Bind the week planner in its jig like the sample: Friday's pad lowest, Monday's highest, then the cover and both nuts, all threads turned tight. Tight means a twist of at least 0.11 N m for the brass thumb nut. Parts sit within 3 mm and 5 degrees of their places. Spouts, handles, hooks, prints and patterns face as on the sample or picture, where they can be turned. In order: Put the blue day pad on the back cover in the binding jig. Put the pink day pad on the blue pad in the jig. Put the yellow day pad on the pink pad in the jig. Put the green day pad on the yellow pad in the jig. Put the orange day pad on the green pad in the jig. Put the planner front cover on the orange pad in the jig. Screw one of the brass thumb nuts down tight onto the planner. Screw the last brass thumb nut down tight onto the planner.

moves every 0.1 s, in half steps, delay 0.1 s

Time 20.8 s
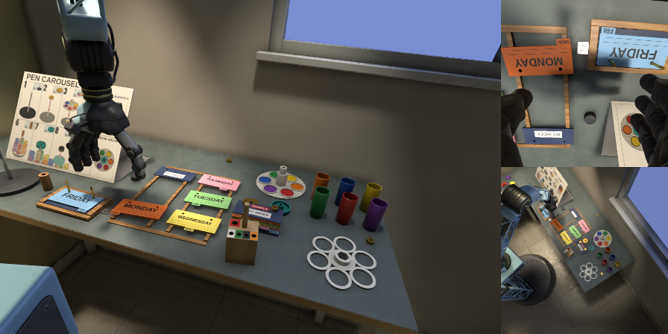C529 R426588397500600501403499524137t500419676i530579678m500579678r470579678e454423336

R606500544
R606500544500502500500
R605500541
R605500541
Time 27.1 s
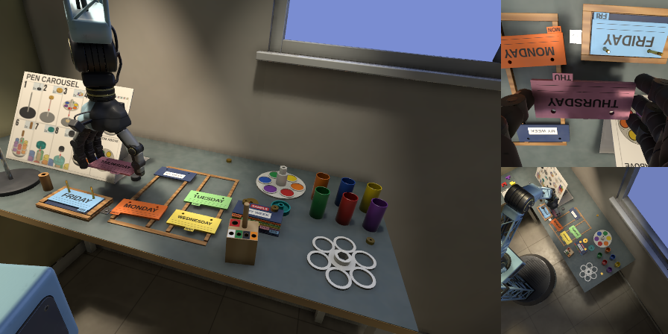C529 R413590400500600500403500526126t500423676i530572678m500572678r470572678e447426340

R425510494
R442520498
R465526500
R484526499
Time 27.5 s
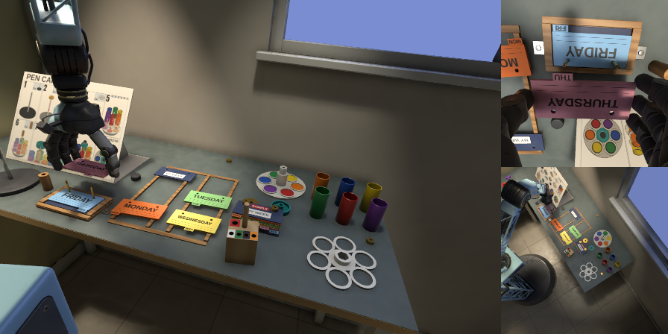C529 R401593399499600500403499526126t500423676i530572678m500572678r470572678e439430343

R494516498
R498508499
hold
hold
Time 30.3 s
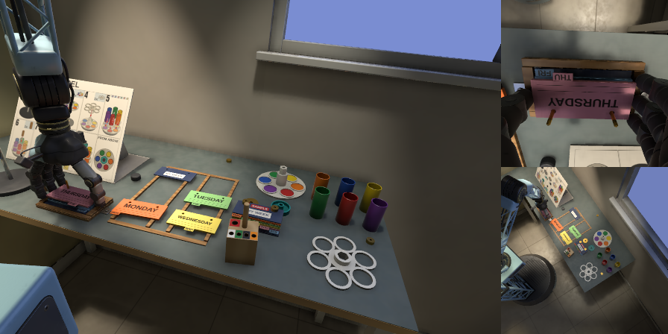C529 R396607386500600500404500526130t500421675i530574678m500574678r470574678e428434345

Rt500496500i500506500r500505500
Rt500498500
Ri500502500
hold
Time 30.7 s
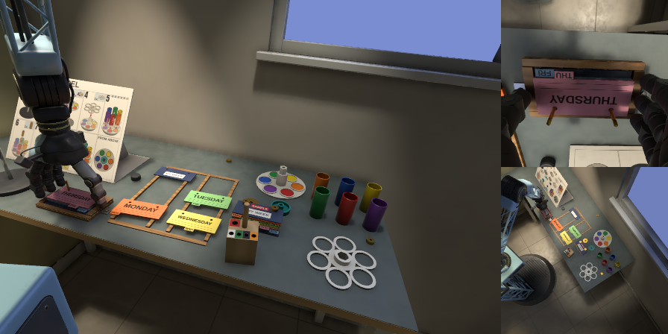C529 R396607386500600500404500526137t500418675i530579678m500578678r470579678e428434345

Rt500501501
R502496501
R502484501
R501464498
R501442498
R509430498
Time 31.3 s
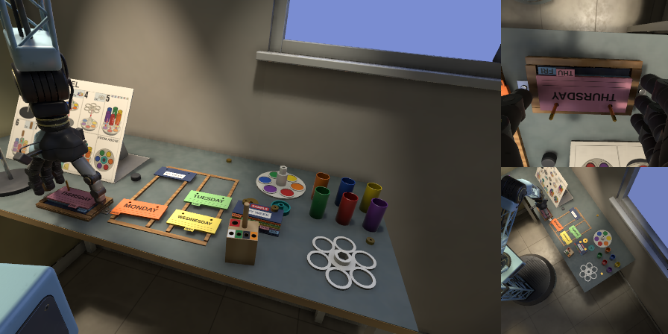C529 R396600386500600501404499526136t500419676i530579678m500578678r470579678e431429341

R524430497
R550446494500498500500
R579470488
R598490485
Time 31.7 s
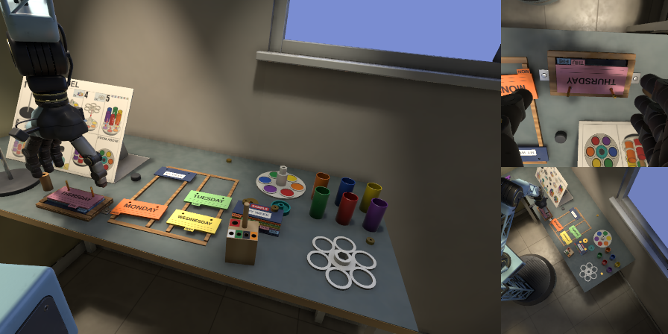C529 R403589385500600501403499526136t500419676i530579678m500578678r470579678e440420334

R607500484498498499500
R609500484
R609500484
R609500484
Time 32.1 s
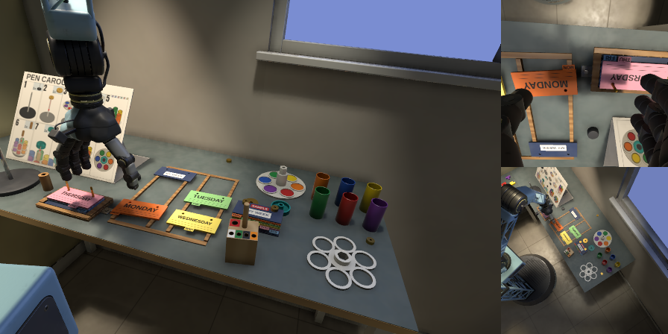C529 R426588382499600500403499524136t500419676i530579678m500578678r470579678e454417330

R609500484500498500500
R610500482
R610500482499498498500
R607500484
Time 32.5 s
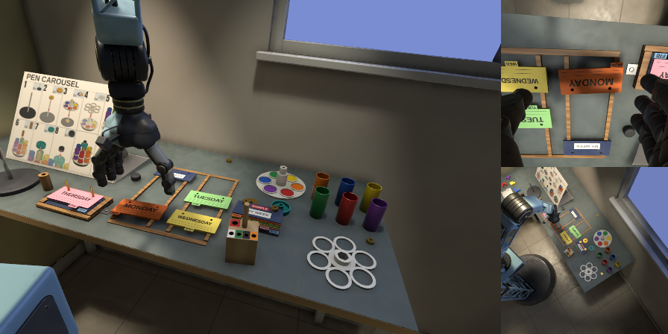C529 R450588378499600500403499523136t500419676i530579678m500578678r470579678e469416326

R607500484
R601510484501498498500
R587526486
R563542492
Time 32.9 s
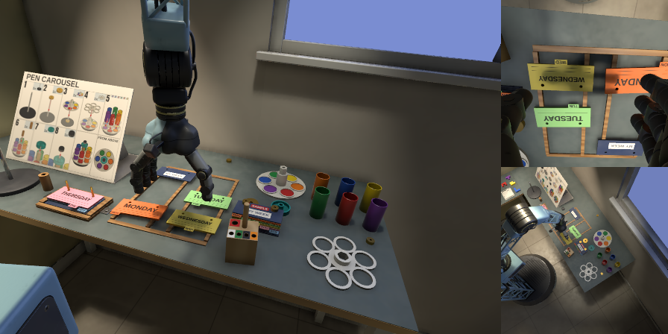C529 R472590375500600500402500522136t500419676i530579678m500578678r470579678e482418323

R539552495
R520550497
R504540499
R500526500
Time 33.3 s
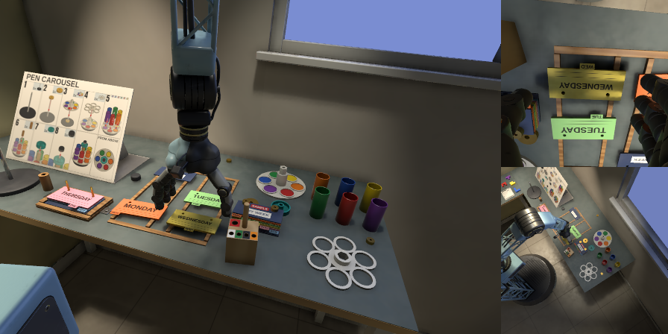C529 R479600374500600500402500522136t500419676i530579678m500578678r470579678e485424329

R500512500
hold
hold
hold
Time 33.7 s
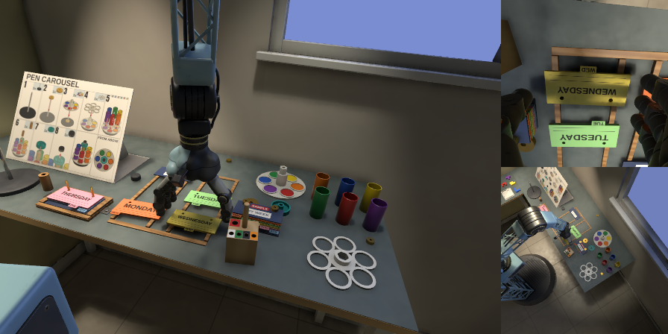C529 R479602374500600500402500522136t500419676i530579678m500578678r470579678e484425330

R500508500
R500518500499500502500
R498526499
R500530500
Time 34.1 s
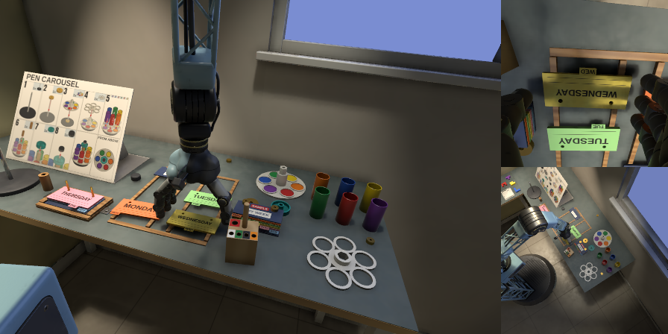C529 R479606374499600500402499522136t500419676i530579678m500578678r470579678e485428333

R498528499
R498522499
R500512500
hold
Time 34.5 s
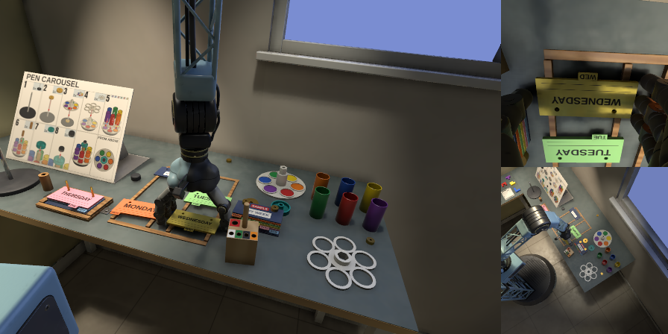C529 R479611374499600500402499522136t500419676i530579678m500578678r470579678e485432336

hold
R500500500
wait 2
Rt500503500i500496500m500497500r500496500
Rt500505500i500494500m500495500r500495500
Rr500495500
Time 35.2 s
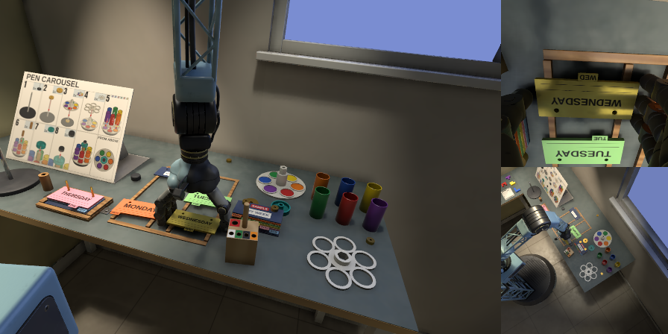C529 R479611374499600500402499522130t500422676i530575678m500575678r470575678e485432336

Ri500494500m500495500r500495500
Rt500497500m500495500r500495500
Rt500500501i500499500m500499500r500499500
Rt500505502i500499501r500500501
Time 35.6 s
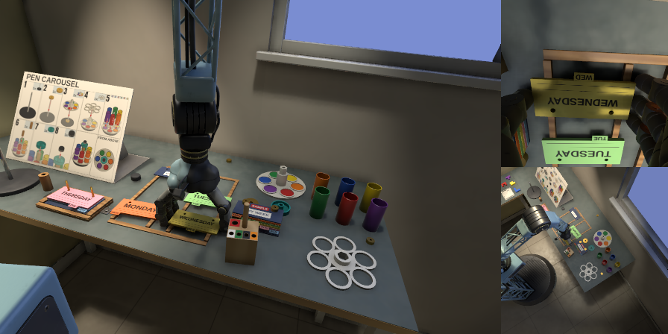C529 R479611374499600500402499522129t500420676i530572678m500572678r470572678e485432336

Rt500509502i500497501r500498501
R500496500t500507501m500498501
R500490500t500507501i500494501m500494501r500495501
R500478500t500506500
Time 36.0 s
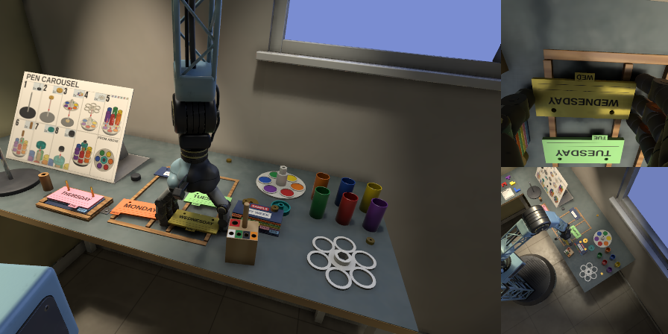C529 R479610374499600500402500522126t500423677i530572678m500573678r470572678e485431336

R501464498r500495500
R498446499r500496500
R496426501t500508501m500496500
R484424506
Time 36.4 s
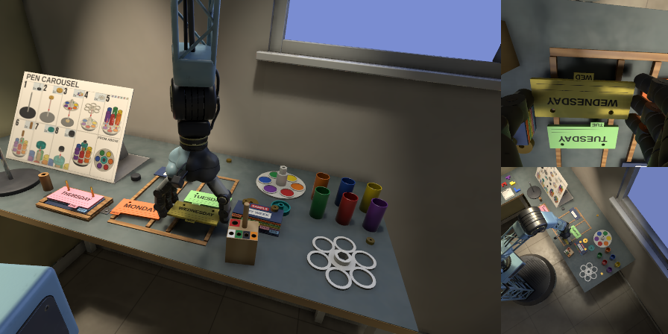C529 R478599374500600500402500522126t500422676i530571678m500571678r470571678e485423327

R461438511
R434462520
R411482526
R397496530500502500500e446504526
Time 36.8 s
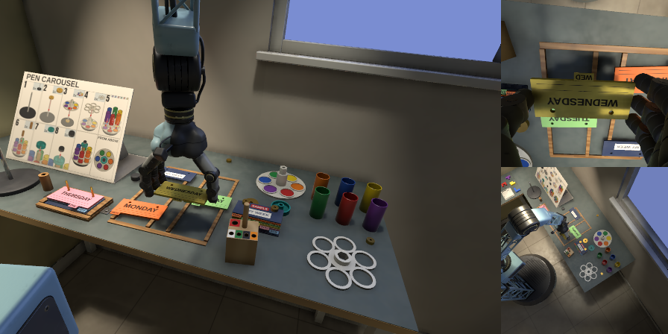C529 R466589377500600500402500522126t500422676i530571678m500572678r470571678e478417324

R395500531e445510530
R395500531499502502500e441510531
R393500531e440510528
R393500531
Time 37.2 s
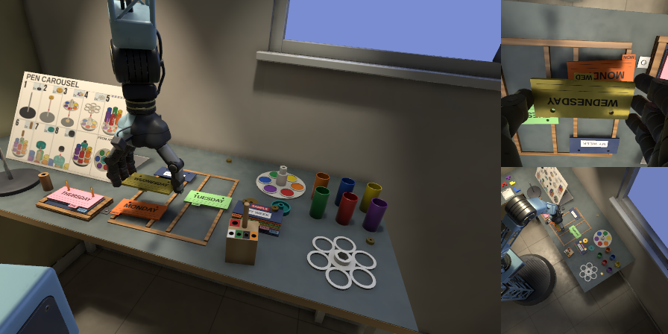C529 R443589384499600500403499523126t500422676i530571678m500572678r470571678e465419331

R395500530
R395498531
R395500531502502501500
R399500531
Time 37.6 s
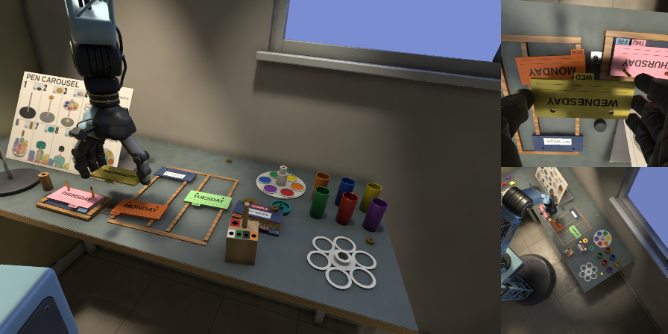C529 R420589391500600500403500524126t500422676i530571678m500572678r470571678e451422336

R407502527499502502500
R420508522
R436516519
R454522514
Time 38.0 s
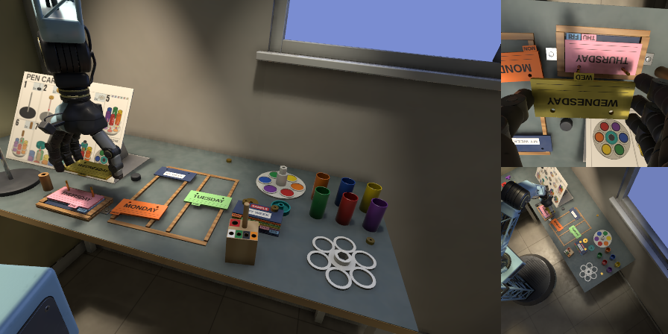C529 R403591396499600499403500525126t500422676i530571678m500572678r470571678e441427341

R474524509502500501500
R491522503
R496512501
hold
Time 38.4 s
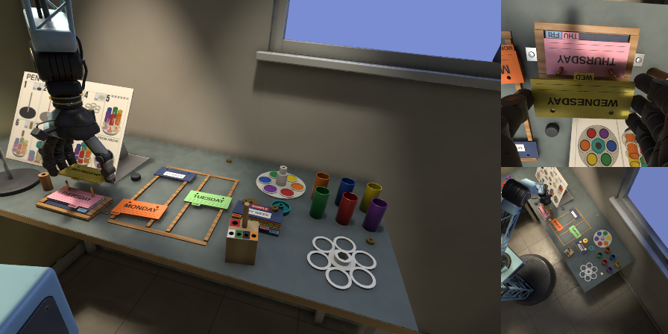C529 R399596397499600500403499525126t500422676i530571678m500572678r470571678e438431343

hold
R502500499
hold
Ri500496500m500496501
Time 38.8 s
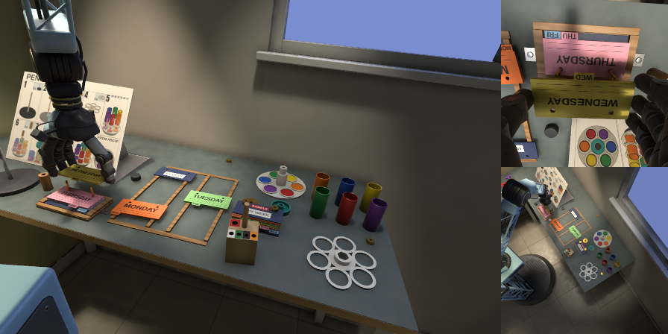C529 R399596397499600500403499525126t500422676i530571678m500572678r470571678e438431343

R497500495
R494500484
R490502470
R488504457
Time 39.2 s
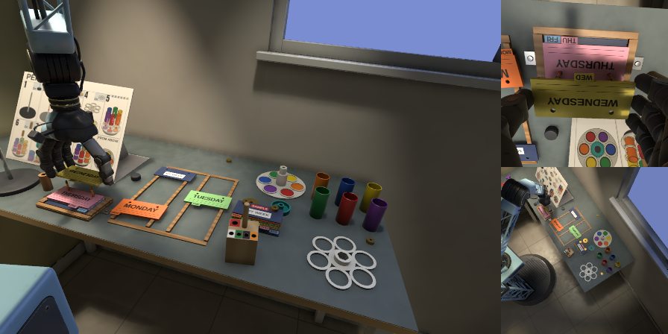C529 R398596394499600500403499525126t500423676i530571678m500572678r470571678e437430342

R486508456498500499500
R491512466
R495514482
R498514493
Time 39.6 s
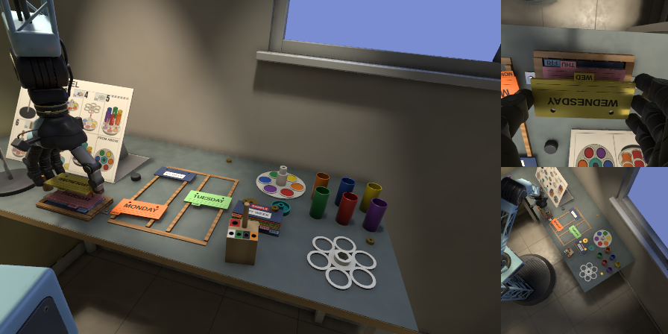C529 R396598387499600499403500525126t500423676i530571678m500572678r470571678e433429341

R499518498
R500526500
R500530500
R502530501
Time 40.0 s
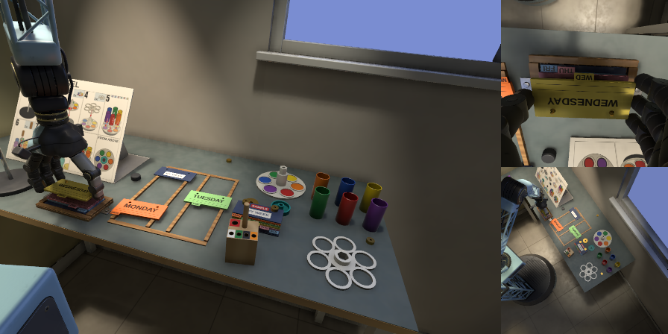C529 R396604387499600499403500525126t500423676i530571678m500572678r470571678e431432344

R502524501
R500512500
R498504499
hold
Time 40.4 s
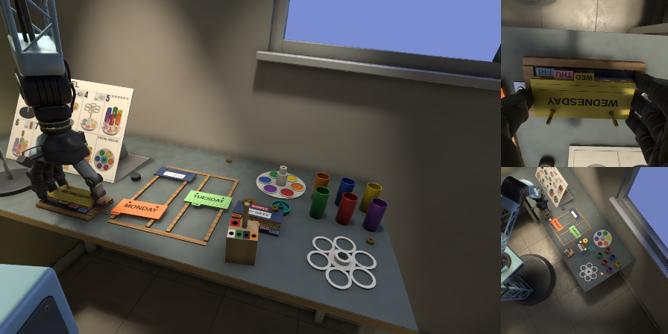C529 R396607387499600499403500525126t500423676i530571678m500572678r470571678e430435346

hold
Rt500506501i500497500m500497500r500497500
Rt500502500i500499500m500499500r500499500
Rt500499500i500501500m500501500r500501500
hold
Rt500499500i500501500m500501500r500501500
Ri500501500m500501500r500501500
Rt500497500i500503500m500503500r500503500
Rt500495500i500507500m500506500r500506500
Rt500497500i500506500
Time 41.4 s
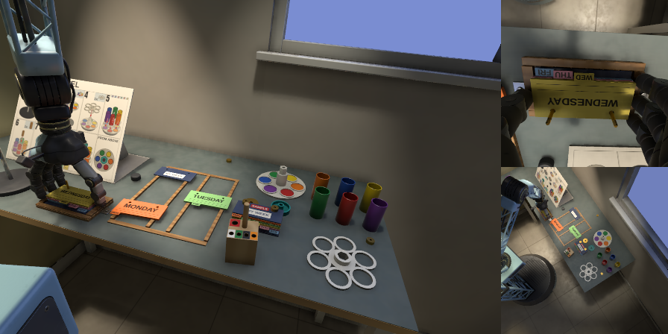C529 R396607387499600499403500525132t500419675i530574678m500575678r470574678e430435346

Rt500500501
Rt500502500i500501500
hold
R500498500t500501500
R500488500
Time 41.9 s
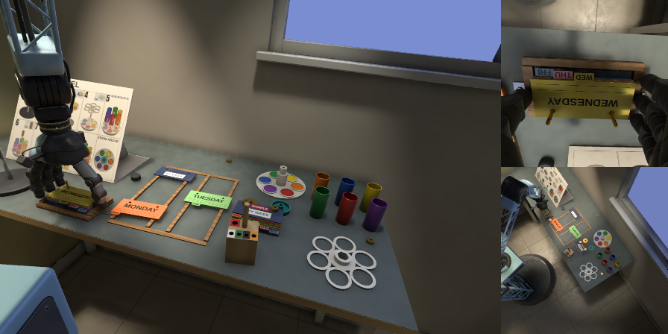C529 R396607387499600499403500525137t500419676i530579678m500579678r470578678e430435346

R501474498
R502450499
R506432500
R520428502
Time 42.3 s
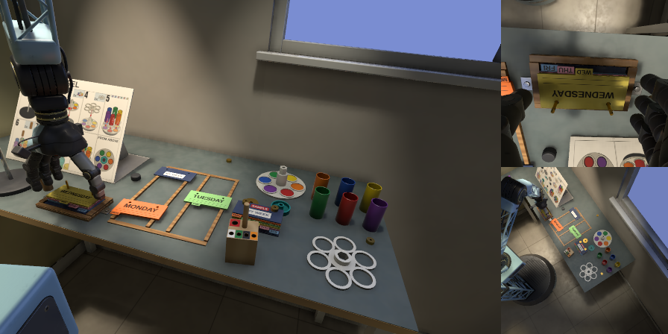C529 R397595387499600500403499525137t500419676i530579678m500579678r470578678e433428340

R540438506
R571462513
R595484516500498500500
R610498516
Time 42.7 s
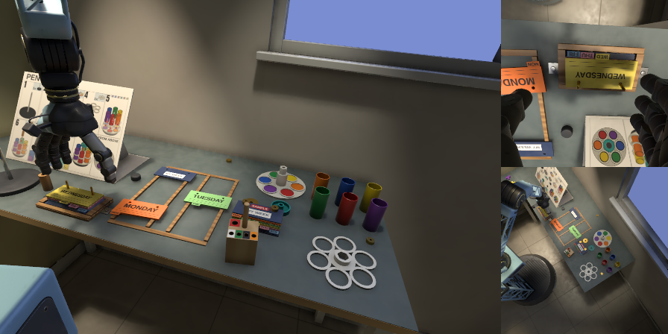C529 R410588389499600500403499524137t500419676i530579678m500579678r470578678e445422335

R613500514500498500500
R612500516500496500500
R612500516
R612500516501498498500
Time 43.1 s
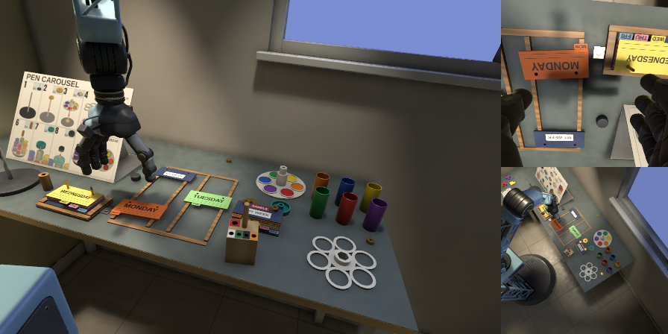C529 R434588392499600500403499522137t500419676i530579678m500579678r470578678e461422334

R612500516501498498500
R612500516501498498500
R613500514499498498500
R612500516501498498500
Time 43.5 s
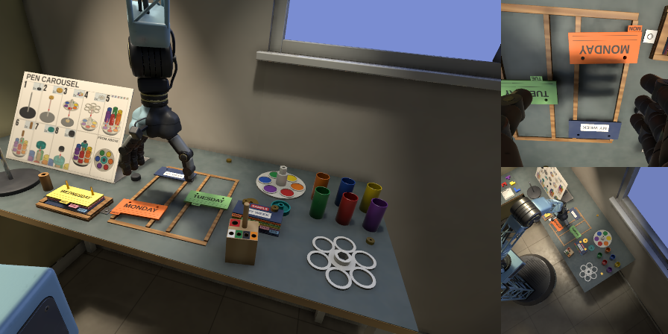C529 R458588395500600499402500521137t500419676i530579678m500579678r470578678e475423332

R610502516501496498500
R600516513
R584532512
R555546510
